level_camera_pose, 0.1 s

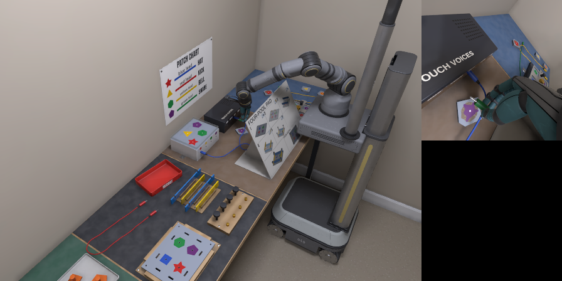R 165 1013 1375, -11 97 -23, 50 26 83, 5, tips 11 30 105, 21 47 105, 6 47 105. Base. Camera 1093, 0 64 77, 100 1 0
R541753594489597477550526583005t500500500i500500500m500500500 B500500500

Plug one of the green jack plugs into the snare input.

R537760597488597477562525574000t504523491i498490496m498489495
